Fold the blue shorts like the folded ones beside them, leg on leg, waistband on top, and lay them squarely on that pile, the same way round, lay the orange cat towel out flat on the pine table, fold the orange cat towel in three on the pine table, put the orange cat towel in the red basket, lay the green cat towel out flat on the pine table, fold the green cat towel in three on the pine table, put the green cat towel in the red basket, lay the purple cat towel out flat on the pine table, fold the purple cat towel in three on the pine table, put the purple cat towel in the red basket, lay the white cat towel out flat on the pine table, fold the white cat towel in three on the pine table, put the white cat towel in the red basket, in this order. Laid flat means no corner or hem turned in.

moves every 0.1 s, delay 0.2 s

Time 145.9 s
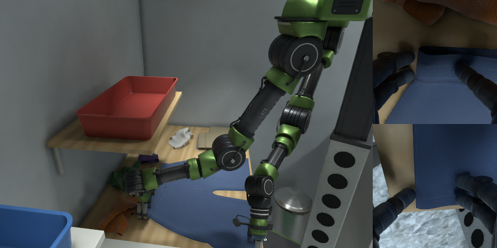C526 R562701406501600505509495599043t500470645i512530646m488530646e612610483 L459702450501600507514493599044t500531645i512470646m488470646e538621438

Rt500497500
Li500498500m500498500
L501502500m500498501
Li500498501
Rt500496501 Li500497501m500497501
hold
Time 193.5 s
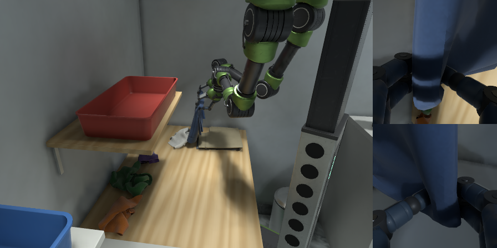C526 R523638640429570513430428506003t500492641i512512645m488512645e607604570 L519638588429569512569572494004t500507640i512486646m488487645e558601498

R501502498 L501503499
R502506498500499501500 L502507499
R504512497 L505512498
R507516497 L508516498
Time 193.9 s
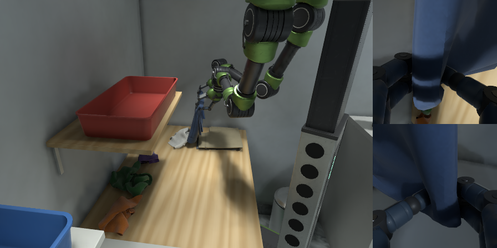C526 R523639640429570513430428506003t500492641i512512645m488512645e607604570 L519639588429569512569572494004t500507640i512486646m488487645e558601498

R510517497 L511517498501500500500
R513517497 L513517497
R515515497501500500500 L516515497
R517514497 L517514497
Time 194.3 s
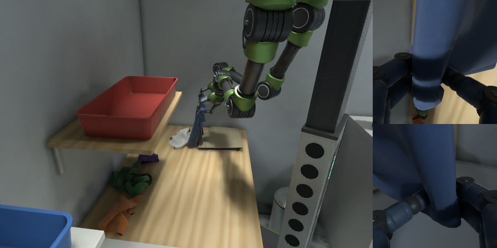C526 R525645640429569512431428505003t500492641i512512645m488512645e609605569 L522645588429569512569572495004t500507640i512486646m488487645e559602497

R518512498 L518513497
R518513497 L518513497
R518513497 L518514497
R517514498500500501500 L517514498
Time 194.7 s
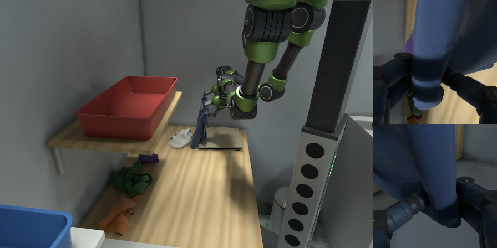C526 R531650639429569512431428505003t500492641i512512645m488512645e612607566 L527650588429569512569572495004t500507640i512486646m488487645e560602496

R517515497 L517514498500500501500
R517515498 L517515497
R517515497 L517515497
R517514497 L517515497
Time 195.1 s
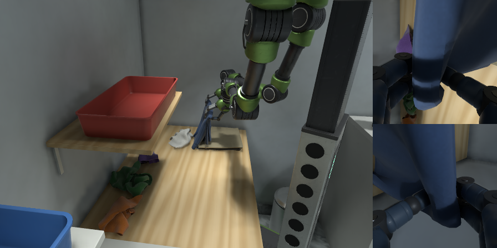C526 R537655639428569512431427505003t500492641i512512645m488512645e616608564 L533655588429569512569572495004t500507640i512486646m488487645e562603495

R517514498501500501500 L516515498501501500500
R517515498 L516515498501501501500
R516515498 L517515497
R516515498500501501500 L517515497
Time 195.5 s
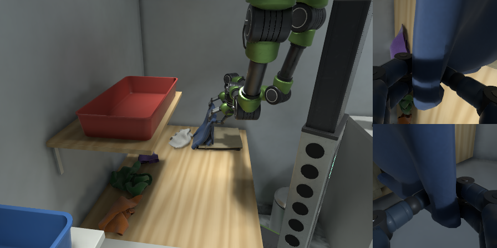C526 R542660638428568512432427505003t500492641i512512645m488512645e619609561 L539660587428568512568573495004t500507640i512486646m488487645e564603495

R517515497 L517515497501501500500
R517515497500500501500 L516515498501501501500
R516515498 L516515498
R516515498500500501500 L516515498502501501500
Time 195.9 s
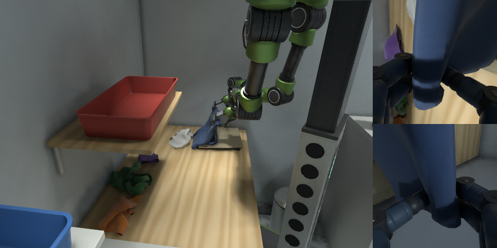C526 R548666638427567512433426505003t500492641i512512645m488512645e621610558 L544666587428568513568573495004t500507640i512486646m488487645e566603495

R516515498 L516515498
R517515497500500501500 L517515497502502500500
R516515498501500501500 L517515497
R517515498 L517515497501502501500
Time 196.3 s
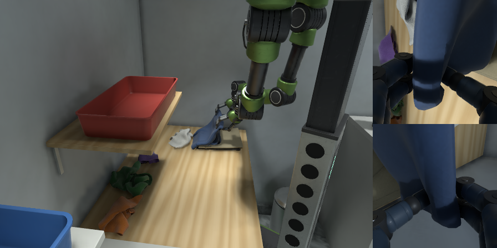C526 R553671638427567512433426505003t500492641i512512645m488512645e623610557 L550672587427567515567574495004t500507640i512486646m488487645e568602496

R517515498501500501500 L517515498
R517515497 L517515498502501501500
R517514497500501501500 L517514498502501501500
R517514497501501501500 L517514497502502501500
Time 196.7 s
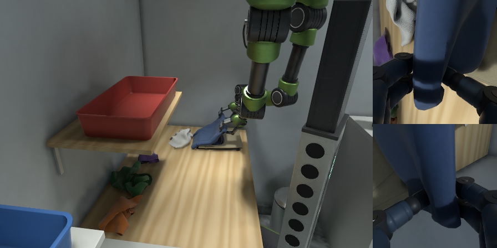C526 R559677638426566512434425504003t500492641i512512645m488512645e625610555 L556677586426566517566575495004t500507640i512486646m488487645e570602496

R518513498501501501500 L518513497
R518513497501501501500 L518513497502502500500
R517511497 L517512497
R515510497 L515510497t500479488
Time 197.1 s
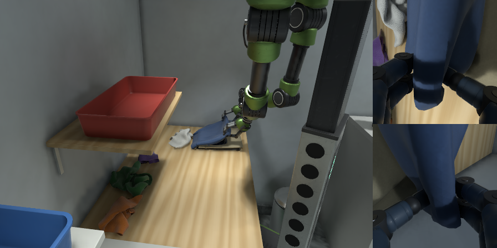C526 R565682637425565513435424504003t500492641i512512645m488512645e627611553 L562682586426564519565576495004t500507640i512486646m488487645e573601498

R512507498501501501500 L512508497501501501500
R509505498 L509505498
R506503499 L506503498
L503500499
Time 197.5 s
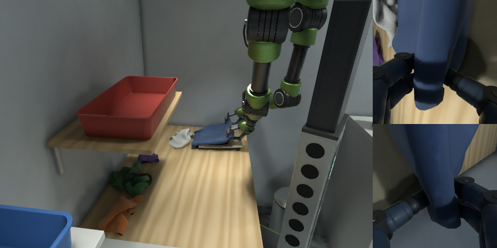C526 R570686637424564514436423505003t500492641i512512645m488512645e628611552 L566686586426564520564577495004t500507640i512486646m488487645e575600500

hold
hold
hold
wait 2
R502499498 L502500498
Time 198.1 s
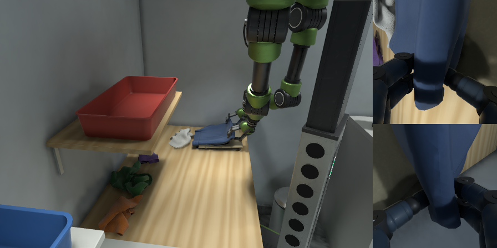C526 R571686637424564515436423505003t500492641i512512645m488512645e628611551 L567686586426563521564577495004t500507640i512486646m488487645e576599500

R503500498 L504501498
R506501498 L507501498
R508502498 L509502498
R510502497 L510502497
R510502497 L510503497
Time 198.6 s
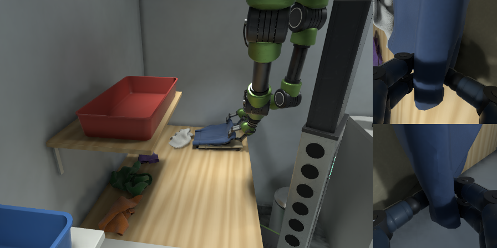C526 R572687637424564515436423504003t500492641i512512645m488512645e628611551 L569687586426563521564577495004t500507640i512486646m488487645e576599501

R510502497500500500500 L510502497
R510503497 L510502497
R509503497 L509502498
R508502498 L508502498
